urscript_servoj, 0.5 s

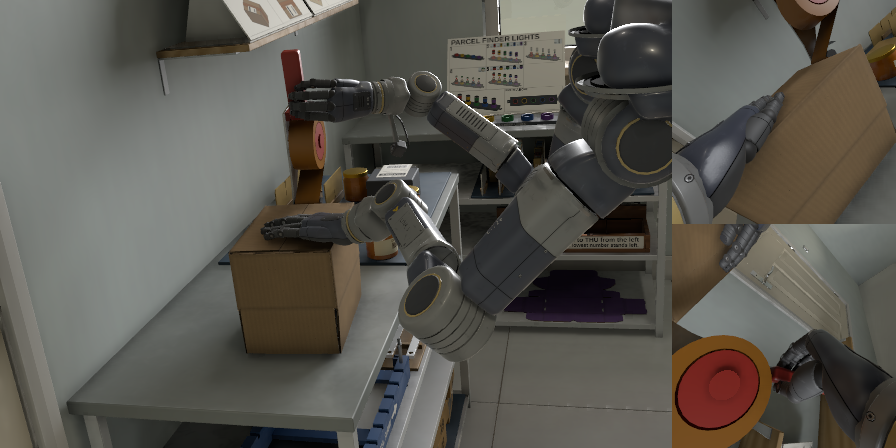R joints 46 37 -28 95 82 -51 -132, 630 -279 374, 100 -8 4, 8 99 10, 17, tips 10 26 125, 20 55 123, 5 59 124, -12 63 122, -26 64 110. L joints 8 49 -76 83 -5 -54 62, 579 -106 135, 43 -18 -89, -83 32 -46, 29, tips 55 -104 74, 27 -143 97, 5 -153 102, -17 -145 98, -40 -123 85. Torso joints 565. Base. Camera 168 1149 668, 26 -91 -33, -96 -24 -11
servoj([0.8107, 0.6459, -0.4803, 1.6618, 1.4394, -0.8846, -2.2967]) # right
rq_move(211) # right
set_thumb([0.010, 0.026, 0.125]) # right
set_index([0.020, 0.055, 0.123]) # right
set_middle([0.005, 0.059, 0.124]) # right
set_ring([-0.012, 0.063, 0.122]) # right
set_little([-0.026, 0.064, 0.110]) # right
servoj([0.1462, 0.8548, -1.3291, 1.4429, -0.0947, -0.9355, 1.0811]) # left
rq_move(177) # left
set_thumb([0.055, -0.104, 0.074]) # left
set_index([0.027, -0.143, 0.097]) # left
set_middle([0.005, -0.153, 0.102]) # left
set_ring([-0.017, -0.145, 0.098]) # left
set_little([-0.040, -0.123, 0.085]) # left
set_torso([0.565])
set_base([0.000, 0.000, 0.0000])

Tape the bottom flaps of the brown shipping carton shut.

servoj([0.7883, 0.6639, -0.5210, 1.7078, 1.3420, -0.8873, -2.2541]) # right
rq_move(251) # right
set_thumb([0.030, 0.073, 0.101]) # right
set_index([0.020, 0.046, 0.119]) # right
set_middle([0.005, 0.055, 0.122]) # right
set_ring([-0.012, 0.056, 0.120]) # right
set_little([-0.034, 0.059, 0.109]) # right
servoj([0.1379, 0.8541, -1.3354, 1.4205, -0.0828, -0.9392, 1.0758]) # left
rq_move(180) # left
set_thumb([0.056, -0.103, 0.076]) # left
set_index([0.027, -0.142, 0.099]) # left
set_middle([0.005, -0.150, 0.106]) # left
set_ring([-0.017, -0.144, 0.099]) # left
set_little([-0.040, -0.123, 0.084]) # left
